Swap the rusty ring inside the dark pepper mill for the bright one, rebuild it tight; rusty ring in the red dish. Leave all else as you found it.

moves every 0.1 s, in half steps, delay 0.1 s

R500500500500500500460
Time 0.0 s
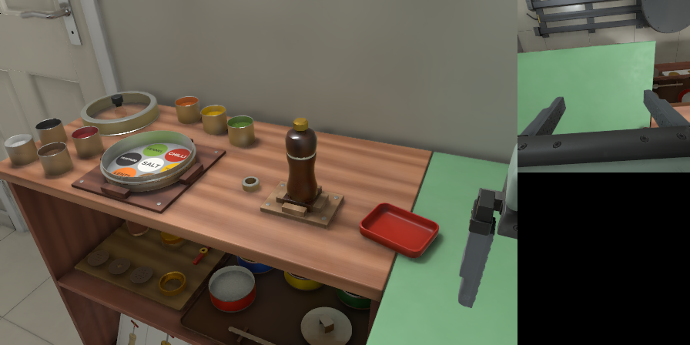C533 R551570302500600500411500546110e466483306

R494496511500512500460
R486492528500530500460
R474488551500550500460
R464484569500568500468
R459482580500580500500
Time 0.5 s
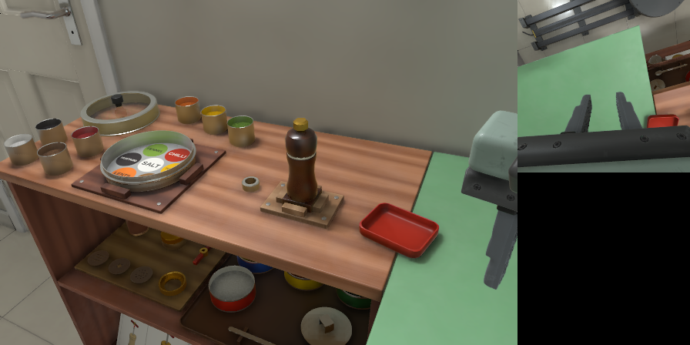C533 R546567312500600500433500574032e460480311

R456482583500584500500
R457482582500584500500
R457482582500586500500
R457484582501586501500
R457486585501584501500
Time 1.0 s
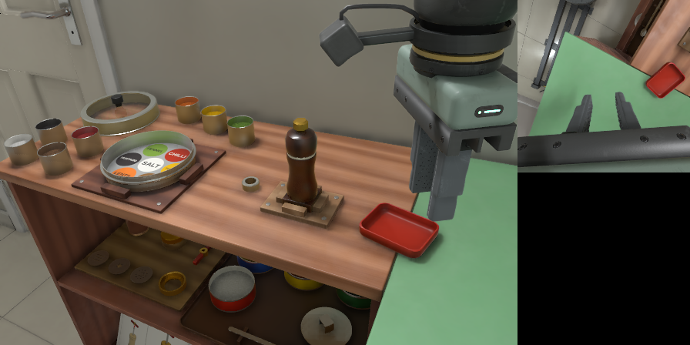C533 R533562337500600500516500599032e450476319

R457486585500584500500
R456488583500586500500
R456490583501586501500
R457492585501584501500
R457496585500584500500
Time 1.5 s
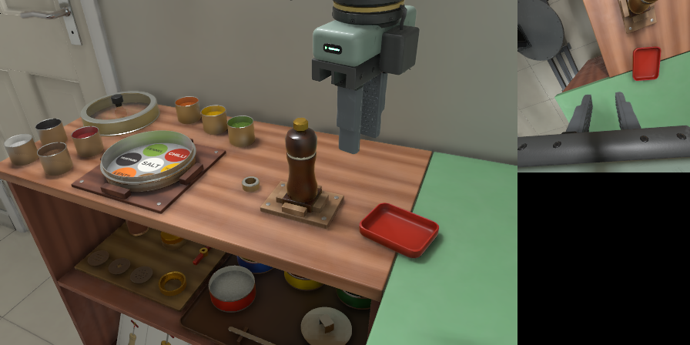C533 R523559359500600500577500563032e442475326

R456498583500586500500
R457498585500586500500
R457500585500584500500
R457504585500584500500
R457506582500584500500
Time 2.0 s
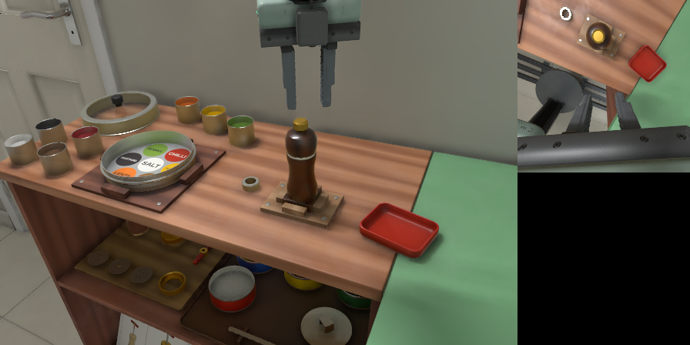C533 R511559382500600500599500487032e437477336

R464508569500570500500
R474506551501552499500
R486504528501532499500
hold
R499500501
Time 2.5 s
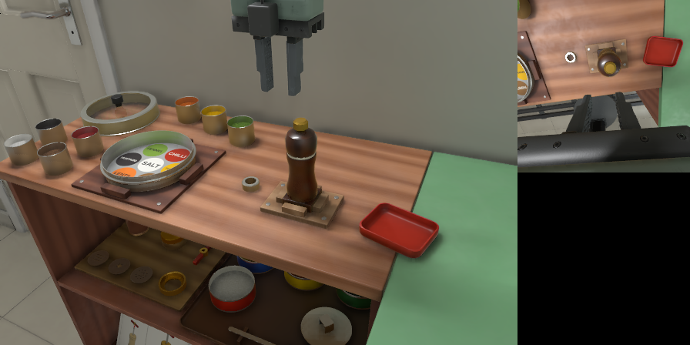C533 R505561394500600500585500448032e435479342

hold
hold
R504506501501504501500
R511518506501510501500
R520532511500520500500
R525542517500528500500
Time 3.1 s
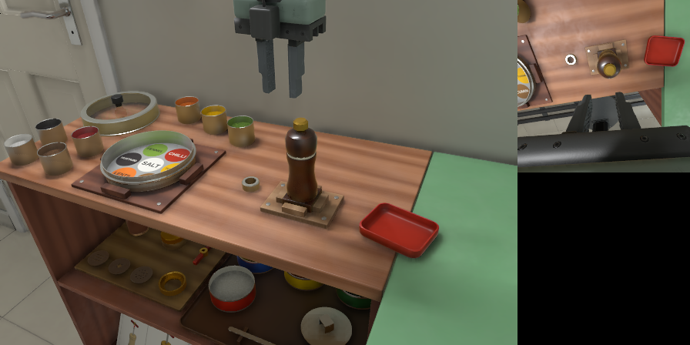C533 R507564396500600500581500441032e436481345

R525546517500530500500
R524548513500530500500
R516542507500524500500
R507530504500516500500
R499520501500512500500e496508516
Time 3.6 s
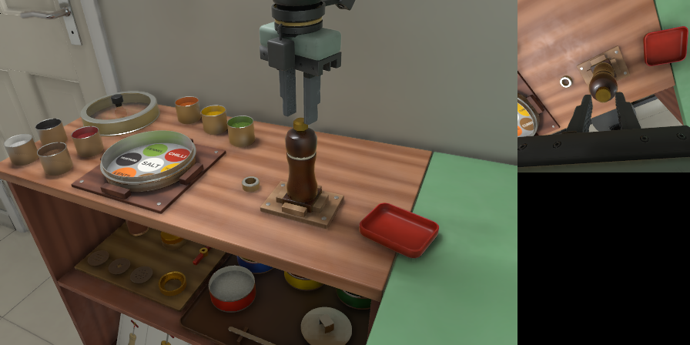C533 R513576398499600500565500424032e441487353

R499516501500508500500e490508516
R500512500499506499500e494506511
Re497502503
hold
hold
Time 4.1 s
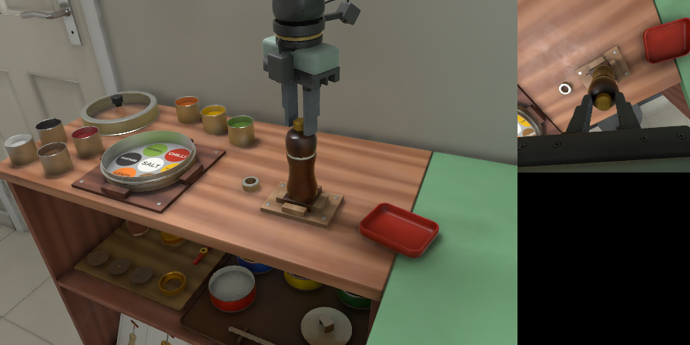C533 R512578399500600500561500420032e439488355

R500498500501500501468
hold
hold
R500500500
R500500500500498500500
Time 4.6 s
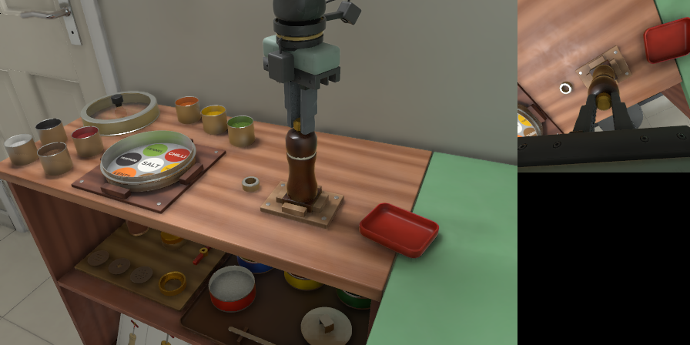C533 R512578399499600500561501420021e440488355

R500500500500470500500
R500500500500428500500
R500500500500402500500
R500500500500394500500
R500500500500392500500
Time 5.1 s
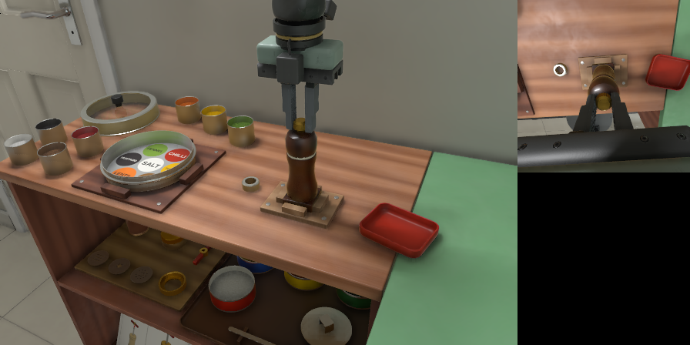C533 R512578399500600500599500485021e443487351

R500500500501392501500
R500500500501394501500
R500500500500394500500
R500500500500394500500
R500500500501394501500
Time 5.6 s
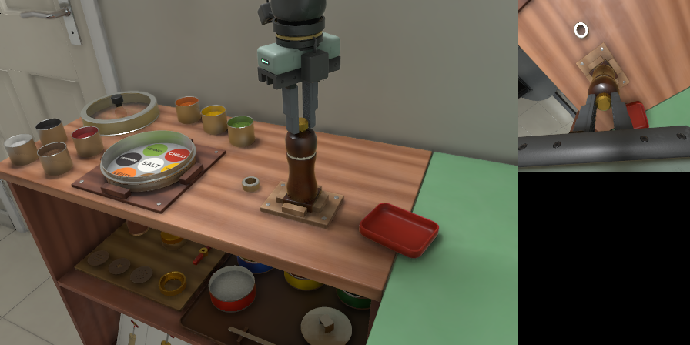C533 R512578399500600500564500577021e447485346

R500500500501394501500
R499500499500394500500
R499500499500392500500
R500500500500392500500
R500500500499394501500
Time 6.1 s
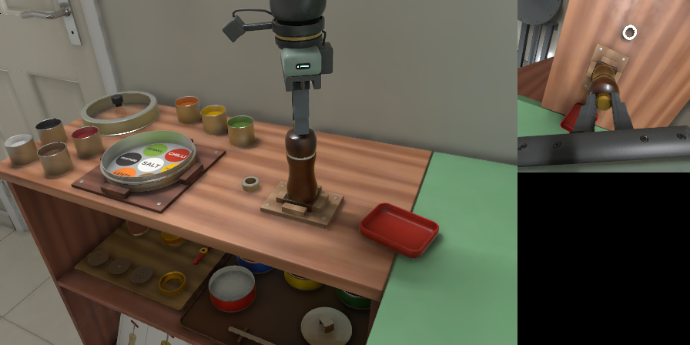C533 R512578399500600500478500597021e451485341

R500500500499394501500
R499500499500394500500
R499500499500394500500
R500500500500394500500
R500500500499392501500
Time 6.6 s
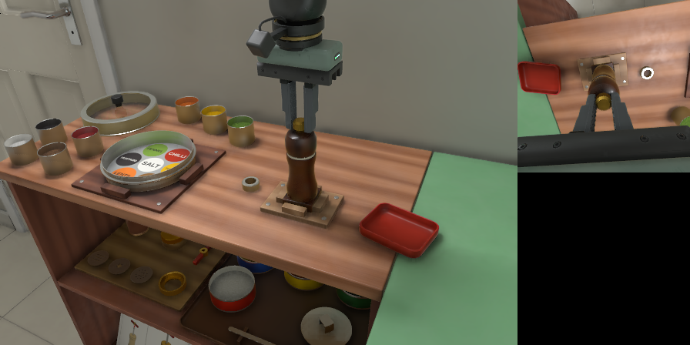C533 R512578399500600501405500532021e456485337

R500500500500394500500
R500500500500394500500
R500500500500394500500
R500500500500394500500
R500500497500394500500
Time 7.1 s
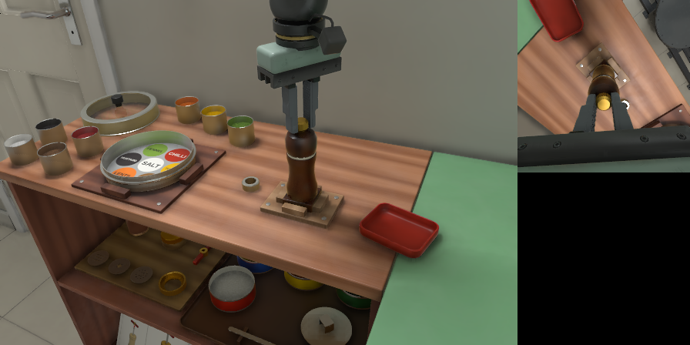C533 R512578399500600500430500429021e461486332

R501500499500394500500
R500500500500394500500
R500500500500394500500
R500500500500392500500e526510477
R500500500500394500500
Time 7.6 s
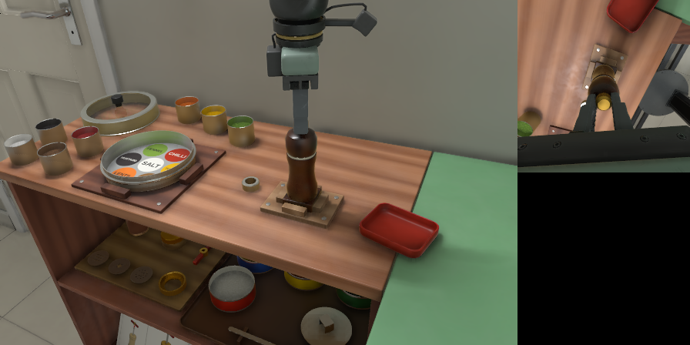C533 R512578399500600500525500403021e467488327

R500500500500394500500
R500500500501394499500
R500500500500420500500
R500500500500464500510
R500500500500492500509
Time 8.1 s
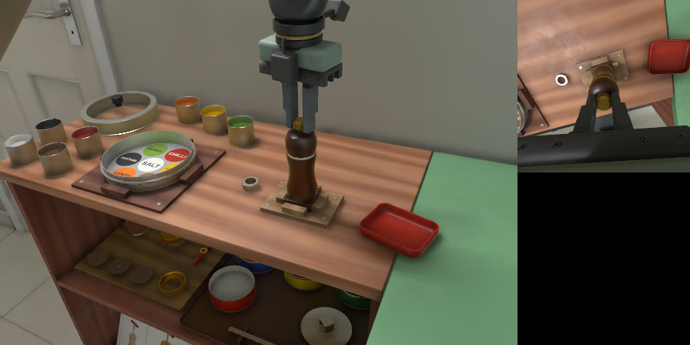C533 R512578399500600500579500439026e471490324

hold
R500500500500530500500
R500500500500574500500
R499500501500600500500
R500500500500606500500
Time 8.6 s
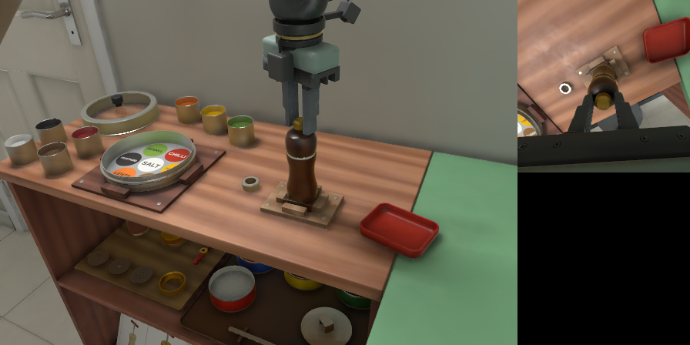C533 R512578399500600500543500410030e468488326

R500500500500606500500
R500500500500606500500
R500500500500606500500
R500498500500606500500
R500500500500606500500
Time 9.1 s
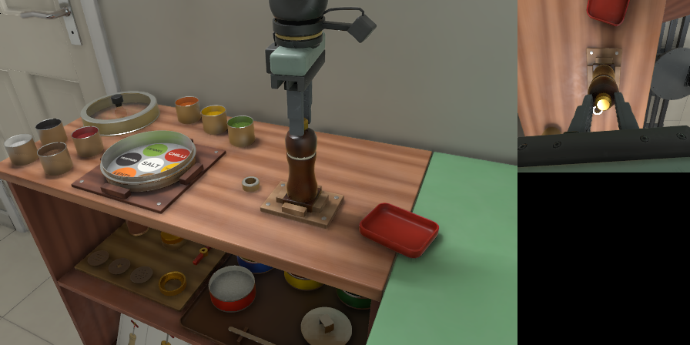C533 R512578399500600501446500416030e462486331

R500500500499608501500
R500500500499606501500
R500500500500606500500
R500500500500606500500
R500500500500606500500
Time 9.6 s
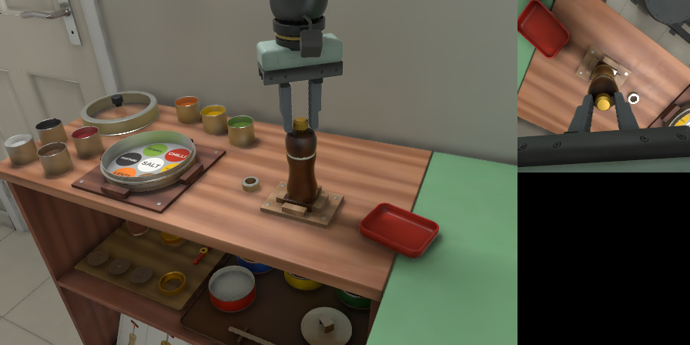C533 R512578399500600501400500502030e457485335

R500500500500608500500
R500500500499606501500
R501500499499606501500
R500502500500606500500
R500500500500606500500
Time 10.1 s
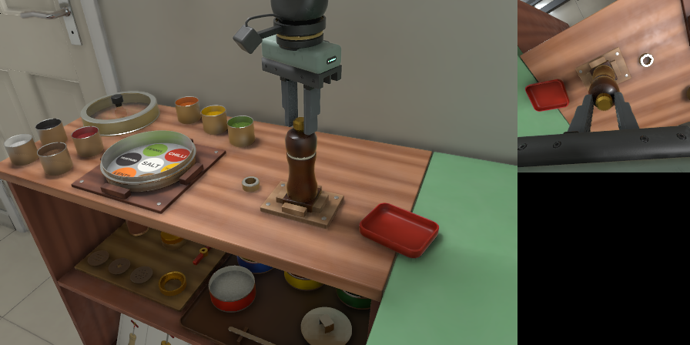C533 R512578399500600501458499591030e452485340

R500500500500606500500
R500500500500606500500
R500500500499606501500
R500500500499608501500e490502513
R500500500500608500500
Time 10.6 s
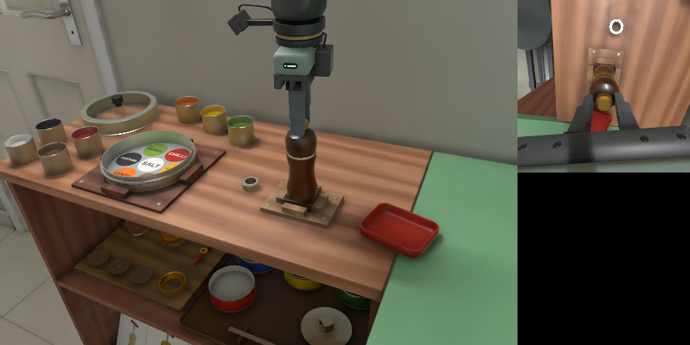C533 R512578399499600500547500588030e448485345

R501500499500606500500
R500502500500606500500
R500500500500606500500
R500498500500606500500
R500500500499606501500
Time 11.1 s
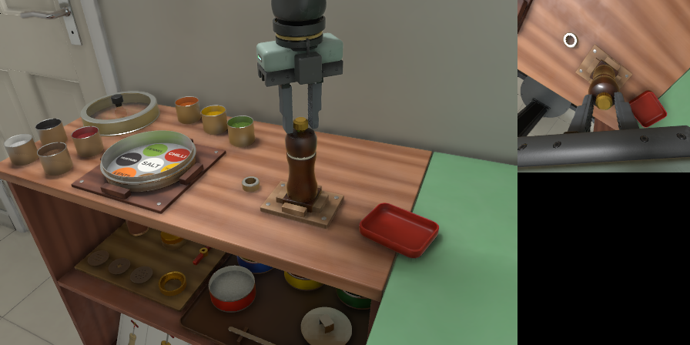C533 R512578399500600501600500506030e444486349

R500500500499606501500
R500500500499606499500
R500500500499606499500
R500500500500578500500
R500500500500534500500
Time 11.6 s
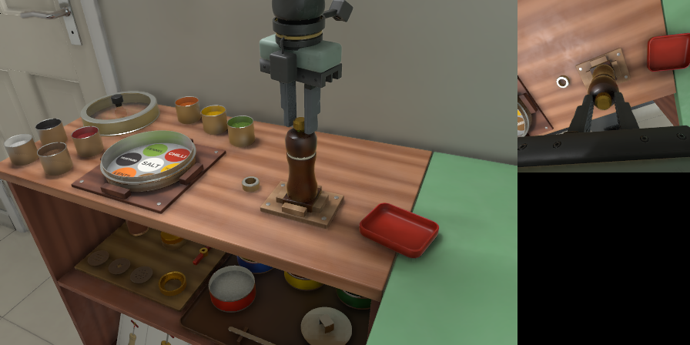C533 R512578399500600500564500423030e439488355

hold
R500500500500500500500
R500500500500500500471
R500500500
hold
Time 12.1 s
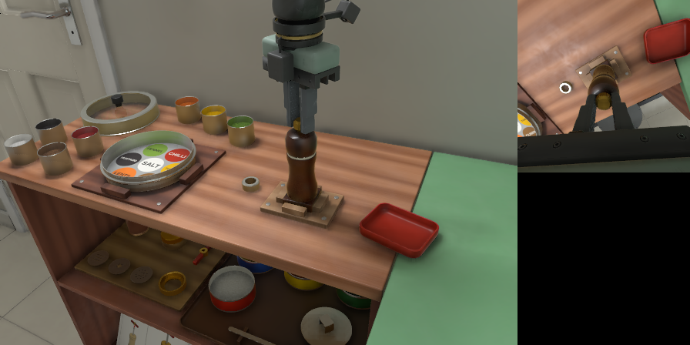C533 R512578399500600500561500421021e439488355

hold
hold
R500500500500472500500
R500500500500428500500
R501500499500400500500
R500500500500394500500
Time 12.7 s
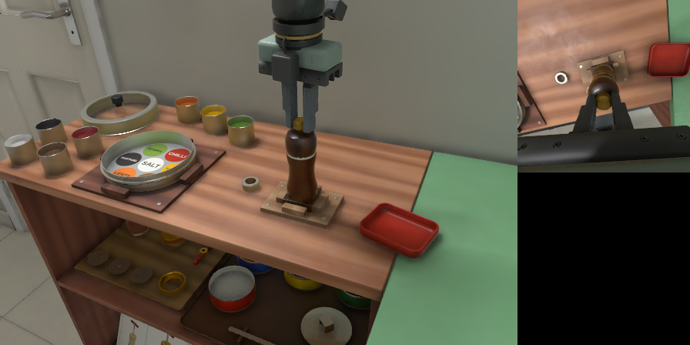C533 R512578399500600500590500457021e441487353

R500500500500394500500
R500500500500394500500
R500500500500394500500
R500500500500394500500
R500500500500394500500
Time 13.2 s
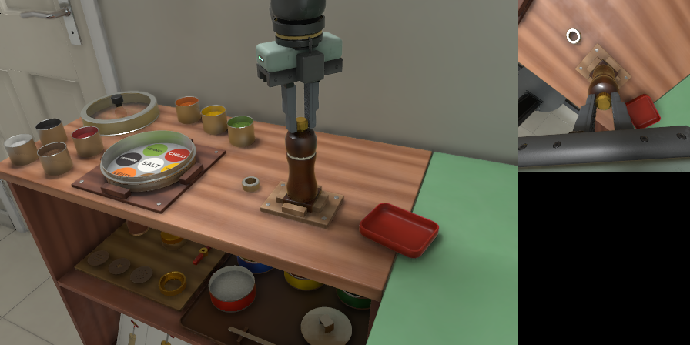C533 R512578399500600500578500562021e446486347

R500500500500394500500
R500500500500394500500
R500500500500392500500
R500500500500392500500
R500500500500394500500
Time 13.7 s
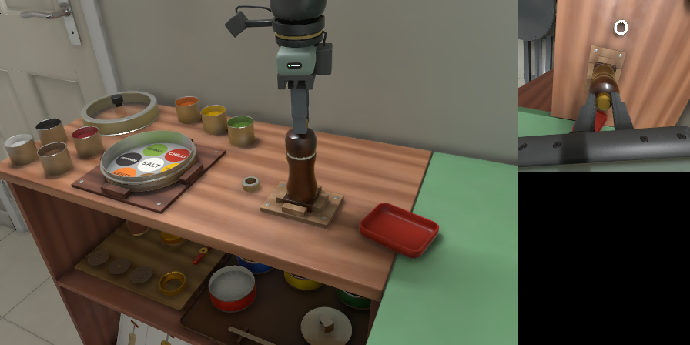C533 R512578399500600500487500599021e450485342

R500500500500394500500
R500500500499394501500
R500500500499394501500
R499500499500394500500
R499500499500394500500
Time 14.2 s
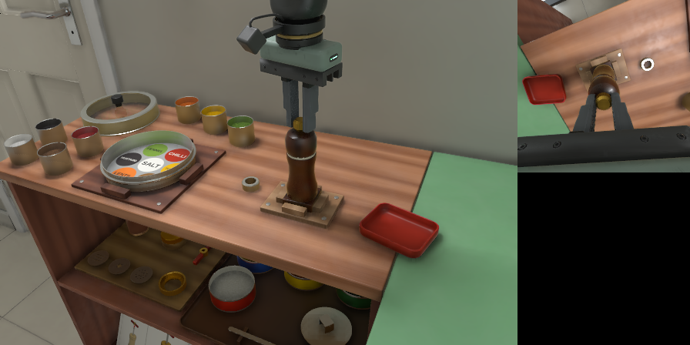C533 R512578399500600500414500551021e455485338

R500500500500394500500
R500500500499392501500
R501500499500392500500e524504479
R500500497500394500500
R500500497500394500500
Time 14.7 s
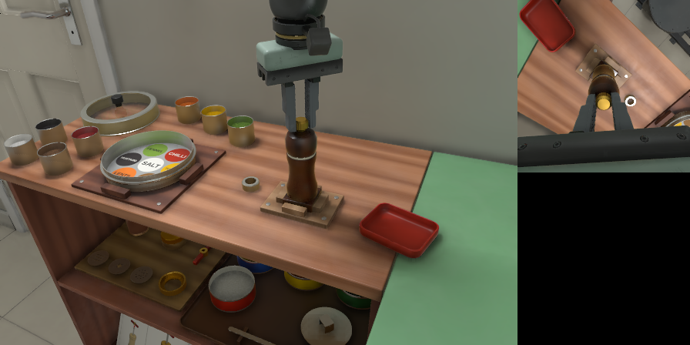C533 R512578399500600501412500453021e460485333

R500500500499394499500
R500500500499394499500
R501500499500394500500
R501500499500394500500
R500500500500394500500
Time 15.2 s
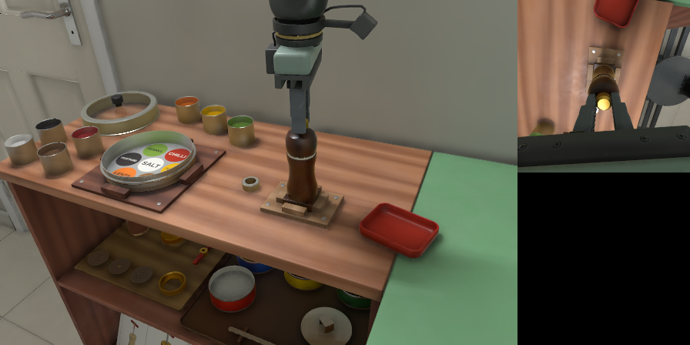C533 R512578399500600500494500400021e465487328

R500500500500394500500
R500500500500394500500
R500500500500394500500
R500500500500422500500
R500500500500464500510
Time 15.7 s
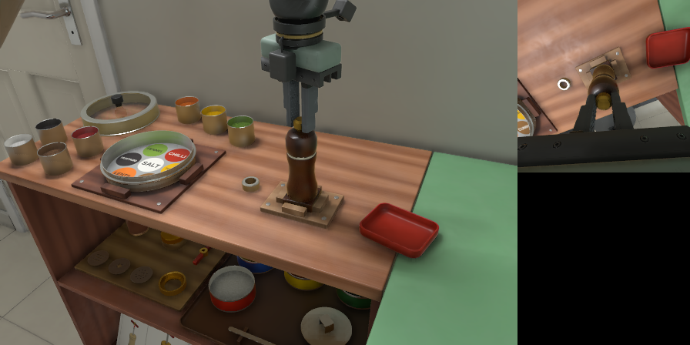C533 R512578399500600500577500436021e471489324

R500500500500492500508
hold
R500500500500530500500
R500500500500572500500
R500500500500598500500
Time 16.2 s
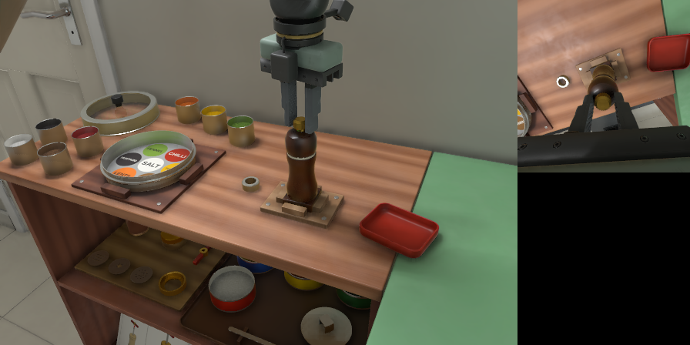C533 R512578399500600500552500415029e469489325

R500500500500606500500
R500500500500608500500
R499500501500608500500
R500500500500606500500
R500500500500606500500
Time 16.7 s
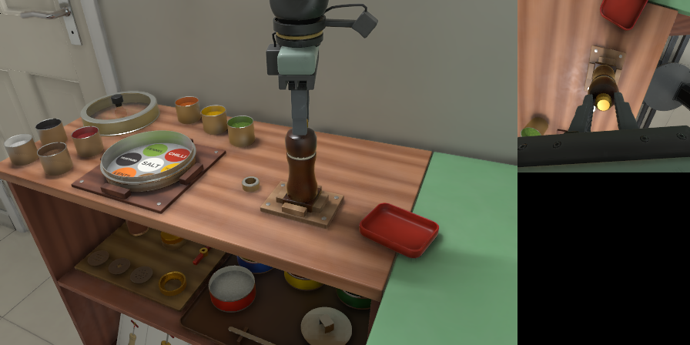C533 R512578399500600501464501407029e463486330

R500500500499606501500
R500500500499606501500
R500500500499606499500
R500500500499606499500
R500500500500606500500
